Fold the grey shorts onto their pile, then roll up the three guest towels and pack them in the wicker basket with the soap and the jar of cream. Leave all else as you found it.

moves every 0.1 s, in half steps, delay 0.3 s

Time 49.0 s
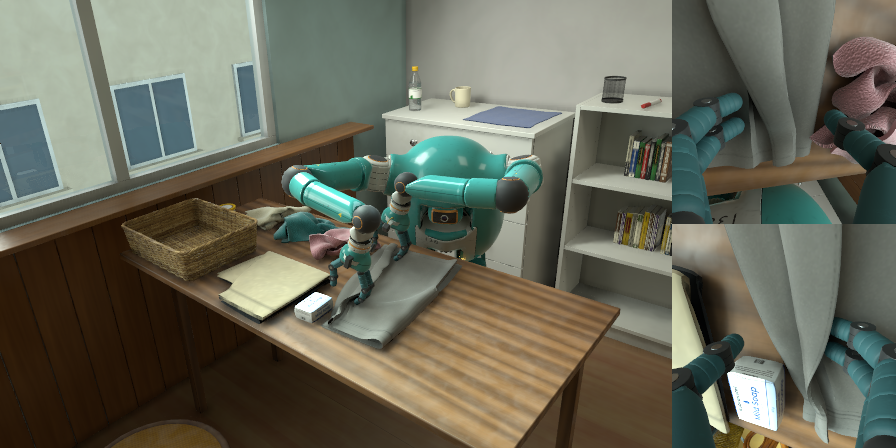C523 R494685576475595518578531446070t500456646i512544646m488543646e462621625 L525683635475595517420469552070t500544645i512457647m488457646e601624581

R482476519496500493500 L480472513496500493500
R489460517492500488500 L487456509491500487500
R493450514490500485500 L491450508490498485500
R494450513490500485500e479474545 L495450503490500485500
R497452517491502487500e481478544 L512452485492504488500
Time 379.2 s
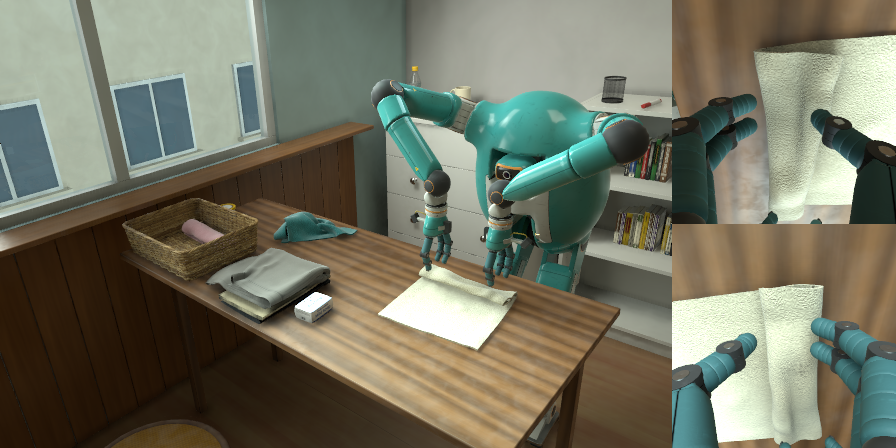C523 R559678597500600500568500574046t500468646i512531647m488531647e531568643 L594678571500600500433499426046t500532646i512469647m488469647e648580535

R524516525491500508500t500505499i500496499m500496499e506496494 L509516511491500508500t500494499i500505499m500505499
R519520521491498508500t500501500i500499500m500499500e498514494 L507518507491502508500t500498500i500501500m500501500
R513526516492500505500t500505499i500496499m500496499e494522494 L506526506494502506500t500501500
R506528506495500503500t500499501i500501501m500501501 L502528503495500503500
R502528499t500498501 L499526503
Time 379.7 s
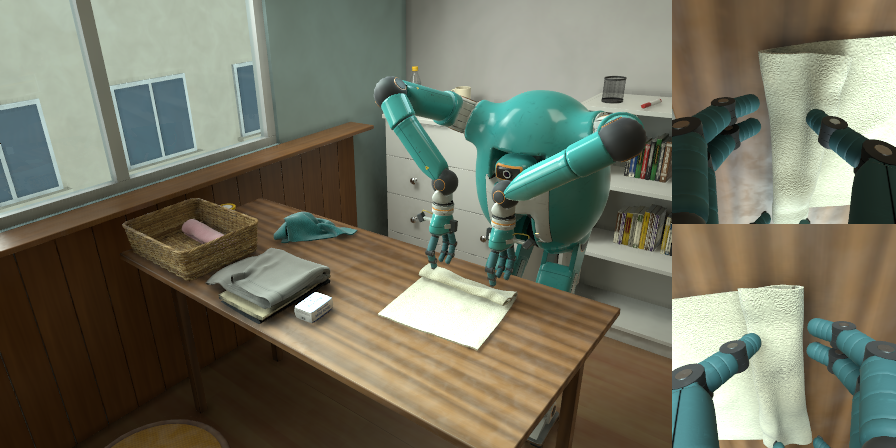C523 R564682602494600493567509574037t500473645i512527646m488527646e533568641 L596681573494600493433491427036t500526645i512473646m488473646e646579536

R500530500 L501528502500500500500
R500522500 L500522500
R500512500 L501512497
hold
hold
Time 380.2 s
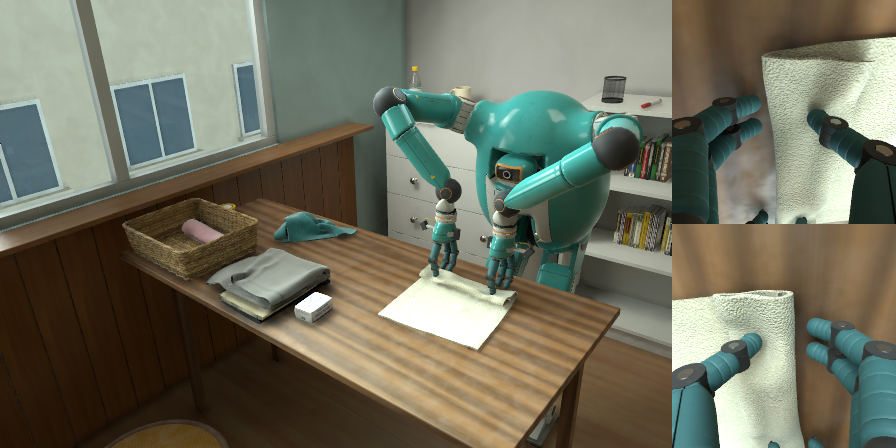C523 R565689603492599491567512573038t500472645i512528647m488527647e532573639 L596688573493599492433489427039t500529645i512472646m488473646e644584536

Rt500499500 L500504500t500500501
Rt500504500i500496500m500496500 Lt500497500i500503500m500504500
R497506499i500495500m500495500 Lt500496500i500504500
R494508499t500504500i500495500m500495500 L501506497500498500500t500496500m500504500
R496506501501500502500t500505500i500495500m500495500 L501506497t500496500i500504500m500504500
R496506501499500503500i500495500m500495500 L501506497500500500500t500496500i500504500m500504500
R497506499t500504500i500495500m500495500 L501506497500500500500t500496500m500504500
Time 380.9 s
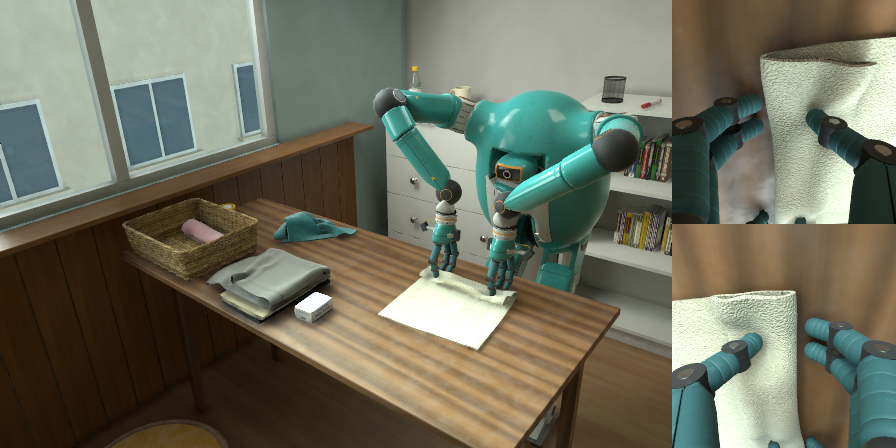C523 R564689602492599491567512573033t500474645i512524646m488524647e532574639 L596688573492599491433488427034t500527645i512475646m488476646e644585536

R497506499498500501500t500505500i500495500m500495500 L501506497498500501500t500496500i500504500m500504500
Ri500495500m500495500 Lt500496500i500504500m500504500
R498506501498500501500t500499500i500495500m500495500 L502506499499500498500m500504500
R497506499499500503500t500499500i500495500m500495500 L499506498498498501500t500501500i500504500m500504500
R497506499499502503500i500494500m500494500 L499506498498498501500i500504500m500504500
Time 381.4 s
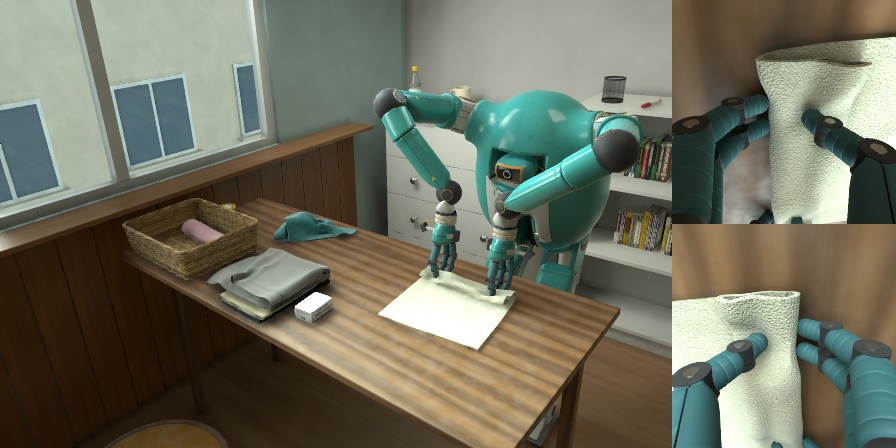C523 R564689602490599489566515573022t500478645i512517647m488517647e532574639 L596688572490599489433485427025t500523645i512480646m488481646e644585536

R496506498497500502500i500494500m500494500 L501504497498500501500i500504500m500504500
R496506498497500502500i500494499m500494499 L501504497497500502500i500504500m500504500
R494506499498500504500i500494500m500494500 L499504496497500502500t500502501i500504500m500505500
R496504498498500504500i500494500m500494500 L498504497497500502500i500504500m500505500
R496504498495500503500m500495500 L498504497495500503500i500504500m500505500
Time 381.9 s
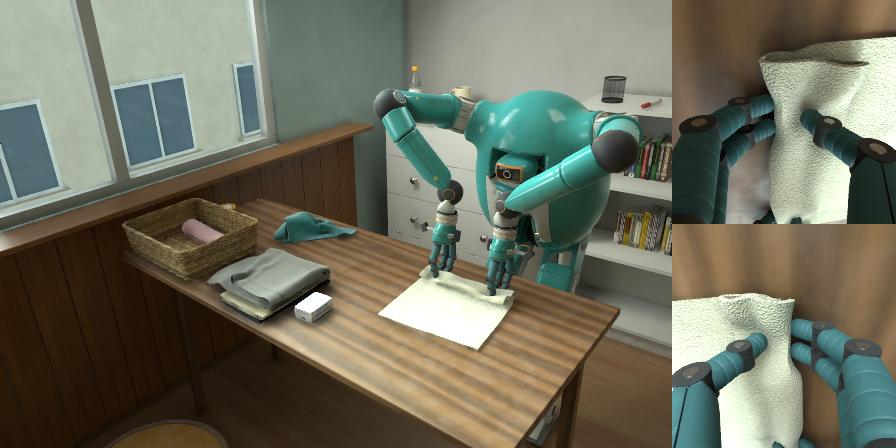C523 R564689602488598486566518573017t500477645i512511647m488511647e532575639 L595688572488598487434482427020t500523645i512485646m488487646e644585536

R496504498495500503500i500494499m500494499 L498504497495500503500i500504500m500505500
Ri500493499m500493499 Li500505500m500505500
R499504498t500504499i500496498m500496498 Lm500505500
Rt500509497i500494497m500495497 L501502497500500500500i500505500m500506500
R500504500500500500500t500514496i500492496m500493496 Li500505500
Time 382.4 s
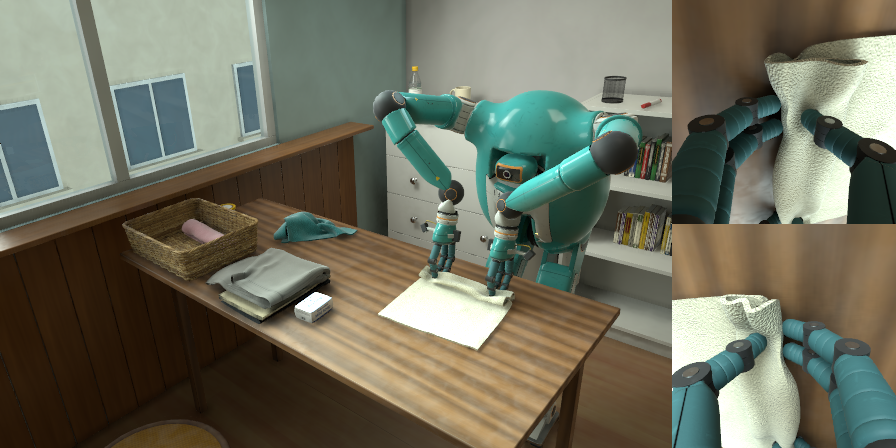C523 R563689601484597482565523572012t500476646i512505647m488505647e532576639 L595688572484597483435477428015t500523645i512490646m488493647e643586536

Li500505500
Li500505500
Lt500497499i500502499m500504498
Lt500492498i500504498m500507497
Lt500488497i500507496m500510495
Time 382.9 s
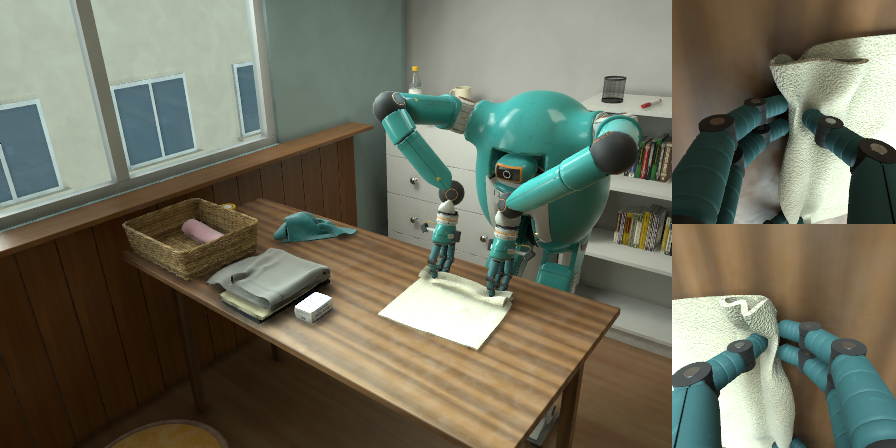C523 R563689601484597482565524572007t500478645i512502646m488501645e532576638 L595688571484597483435476428010t500525645i512496647m488498647e643586536

Lt500488497
hold
hold
R501488502 L501488502e500486500
R499474503503500498500 L503474501e502474503
R501472504512500492500 L504470502509498492500
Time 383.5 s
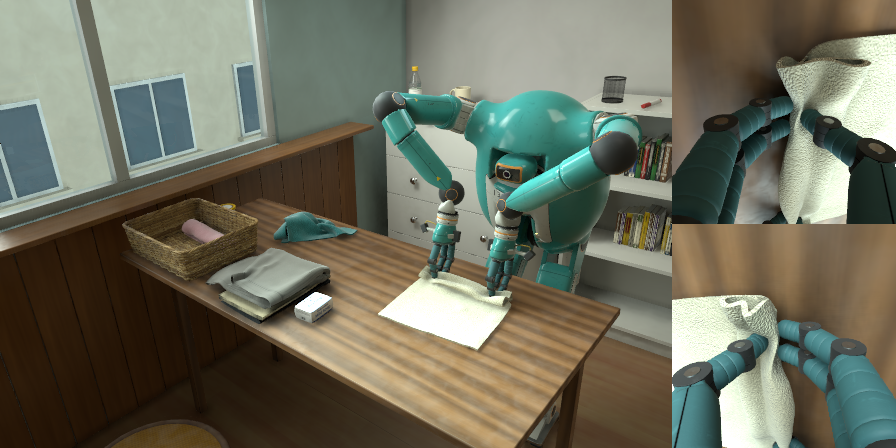C523 R563689601484597482565524572007t500478645i512502646m488501645e532576639 L595688571484597483435476428006t500523645i512499645m488499647e643586536

R504476507519498485500i500493497 L503472505519498485500
R505484508524498482500 L505478508523498480500
R504482507524498482500 L505476508523496480500
R505482508523498480500 L505476508524496482500
R507484510523498480500 L505476508524498482500t500490497
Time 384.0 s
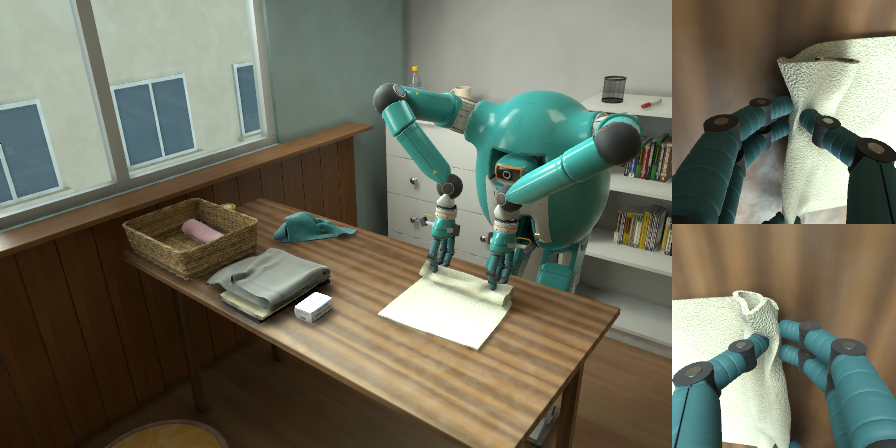C523 R563684602491599491566512574006t500479645i512502646m488501645e533569641 L596682572492599491434488426006t500522645i512500645m488499647e646580536

R507484510523498480500 L507476507523498480500
R505482508523498480500e491520504 L507478507523496480500
R505484508526496481500 L505478508523496480500
R507486507526496481500m500493497 L505480508523498480500
R501494502526498478500 L501490502525500479500
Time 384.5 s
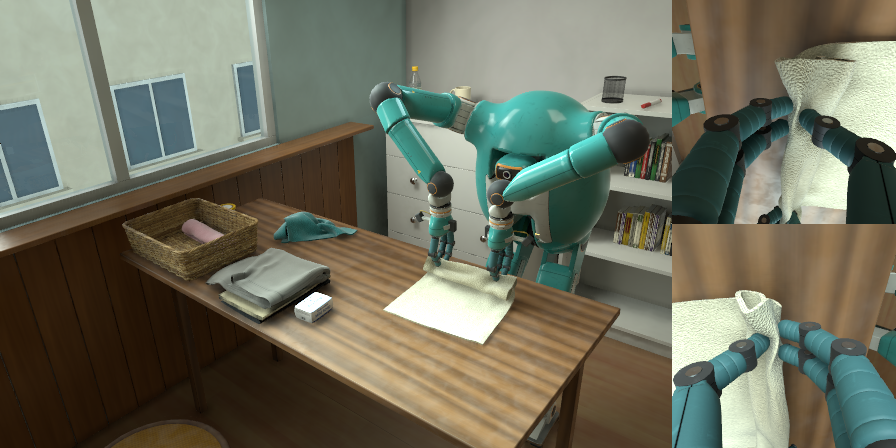C523 R565679605510599512564485575006t500479645i512502646m488502645e529572644 L598676575510599512436515424005t500522645i512500645m488499647e649580535

R495502496528500477500 L496500493527500480500
R493506493530500476500 L493506490531498477500
R495506492529500479500e510552472 L493506490530500476500
R495506492529500479500i500492497e517552467 L493506490528500477500
R493506493529500479500e520556468 L492508491526500478500t500491497
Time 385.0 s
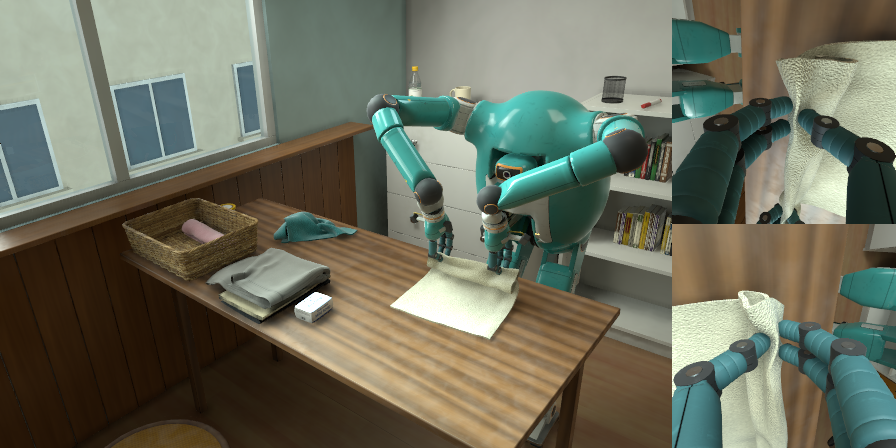C523 R566676606528589535557455569005t500480645i512502646m488502646e528583641 L599672576528590534443544431004t500521645i512499645m488499647e646589535

R493510493522502483500e517552472 L492514491522500483500
R492514491514500488500i500492496e516540477 L491518489514500488500
R492514491511500491500 L492520488511500491500t500491497
R492512491510500493500 L492520488509500492500
R491514489503500498500 L492520488503500498500
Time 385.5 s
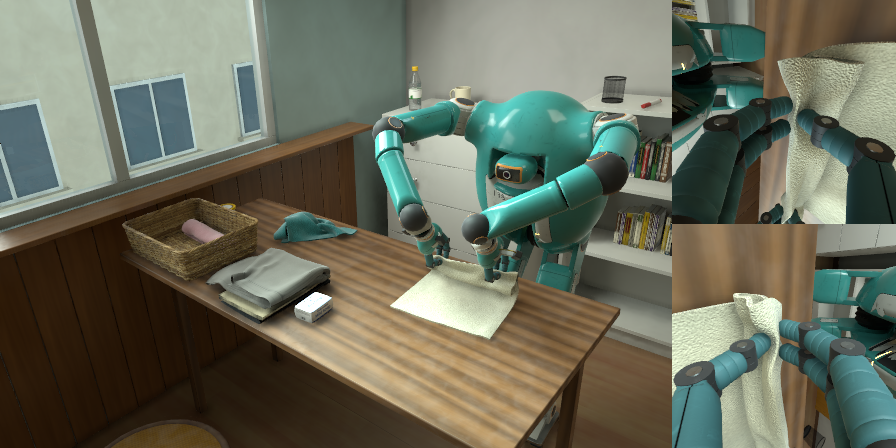C523 R565678603544572554546431555005t500480645i512503647m488502646e532596634 L597674574544572554454569444004t500520645i512499645m488499647e639601538

R492514488497500502500 L492520488495500503500
R491514489494500506500e498512504 L492520488492500505500
R492512491493500507500e494512506 L492520491492500505500
R494508494 L496514493
hold
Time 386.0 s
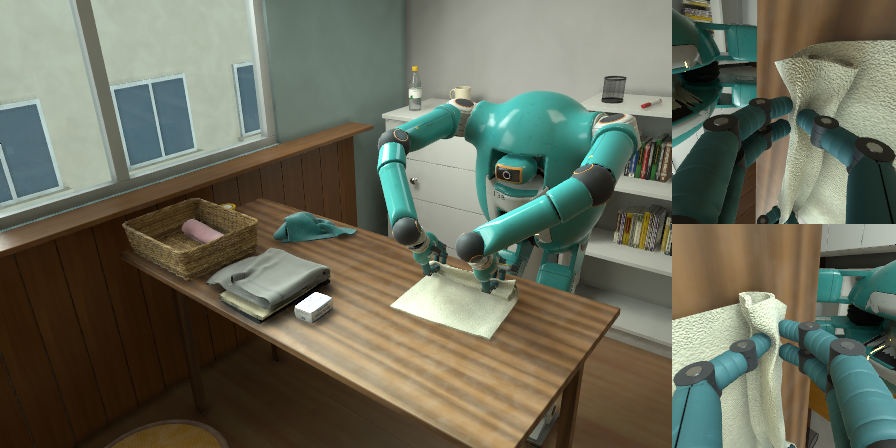C523 R562681601546569556544428553005t500480645i512502646m488502646e534602632 L595679571546569556456572446004t500520645i512499645m488499647e636606540

L500502500
hold
R500498500 L500498500
R500492500 L501488502
R502484499 L502478503502500499500
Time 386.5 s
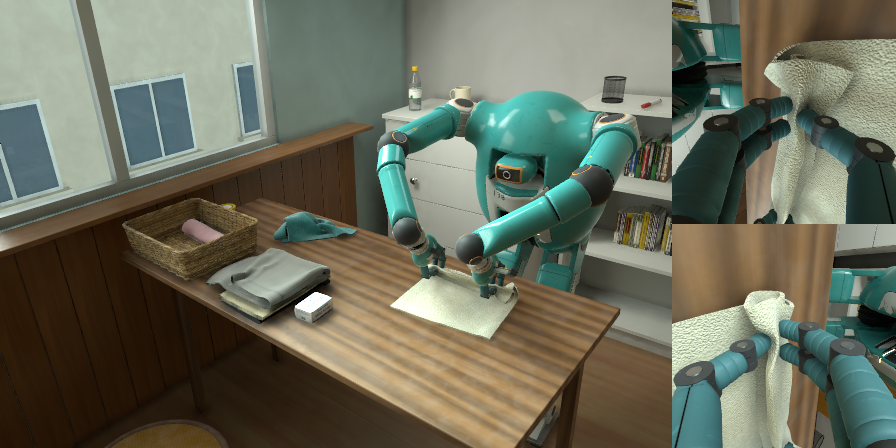C523 R561683600544572554546430555005t500480645i512502646m488502646e534603632 L594681570544572554455570444004t500520645i512499645m488499647e635606541

R503480501501500497500 L501472504503500498500
R503482501 L501472504505500497500
R499484498503500498500 L498472501505500497500
R498486497505500497500 L498474497505500497500
R498488497 L497476495505500497500
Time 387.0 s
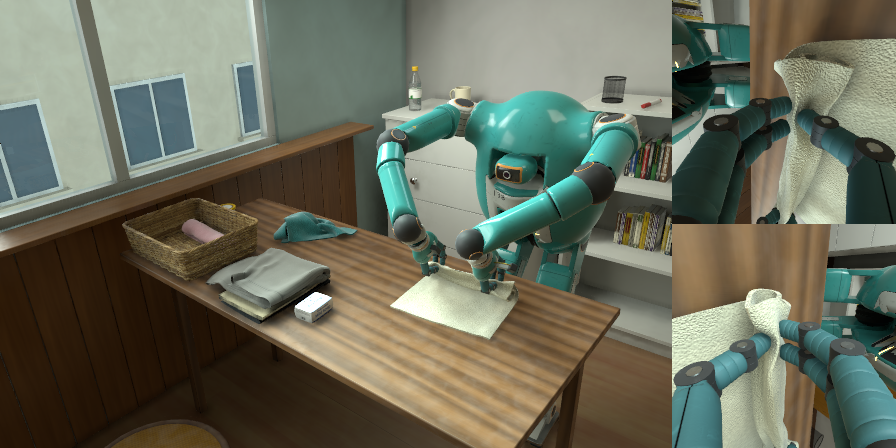C523 R562679600545571554545430555005t500480645i512502646m488502646e533601633 L594677571545570555456571445004t500520645i512499645m488500647e636604540

R498488497503500498500 L495478496505500497500
R498488497505500497500 L495478496507500496500
R499490498 L495480496
R499494498 L499488498503500498500
R500496500502500499500 L500494500
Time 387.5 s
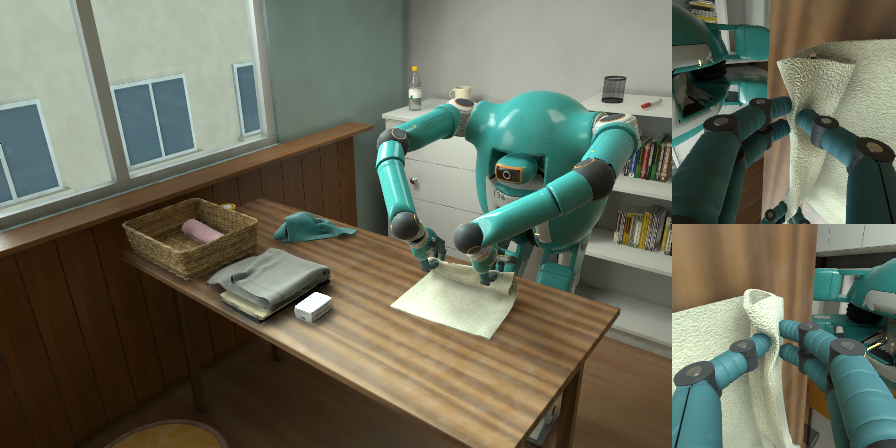C523 R561676599546568557543427553005t500480645i512502646m488502646e534601632 L593670570547566558458575449004t500520645i512499645m488500647e635602541

hold
hold
R503502505493500504500 L507506510490500507500e515474490
R508504512485500510500 L515510519479502516500
R510502515483500514500e476458525 L519510521474502519500
